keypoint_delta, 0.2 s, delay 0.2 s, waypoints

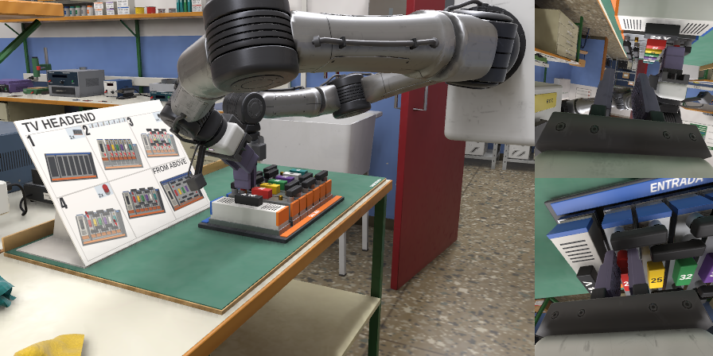R -53 315 1183, 0 100 0, 47 0 88, 13. L -48 225 1009, 52 65 56, -73 0 68, 26. Base. Camera 417, 0 25 97, 100 1 0

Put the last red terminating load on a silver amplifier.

R500499501492500484507500512 L500500501501500499500500498 B500500500
